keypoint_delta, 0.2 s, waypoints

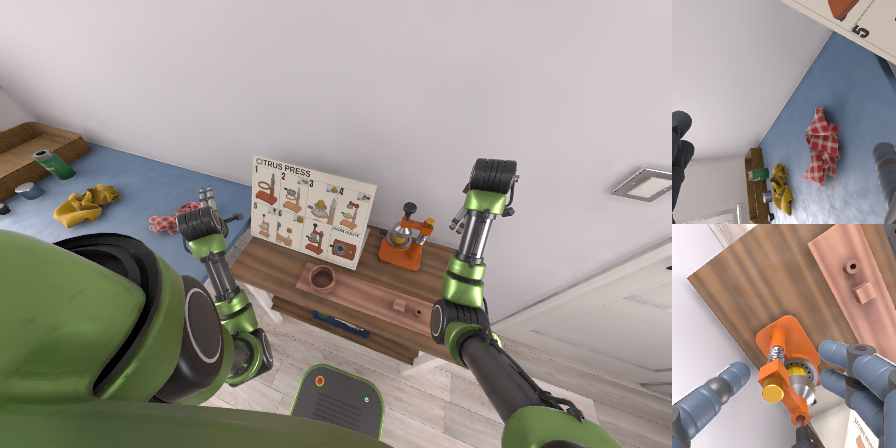R 393 546 432, 0 100 0, -73 0 -68, 50, tips 0 -34 145, 12 33 146, -12 33 147. L -407 571 505, -39 34 86, 14 94 -31, 126, tips 0 75 145, 12 -74 147, -12 -74 147. Base. Camera 911, 0 79 61, 100 0 0

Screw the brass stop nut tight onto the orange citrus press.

done
